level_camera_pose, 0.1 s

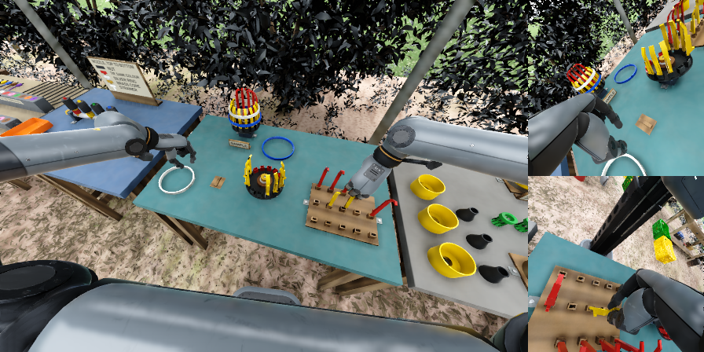R 297 476 304, 9 94 33, -67 30 -68, 0, tips 17 36 123, 24 53 125, 6 44 68, -13 40 60. L -278 466 421, 0 100 -1, -64 0 -77, 10, tips 17 -27 124, 25 -65 125, 6 -44 75, -13 -40 66. Base. Camera 620, 0 79 61, 100 0 0
R574619326509594533433530432000t500500500i500500500m500500500r500500500 L430617355500600499436500423010t500500500i500500500m500500500r500500500 B500500500

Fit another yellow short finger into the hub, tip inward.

R572606326513594531426530440000t501503499i500495498m500500499r500501499
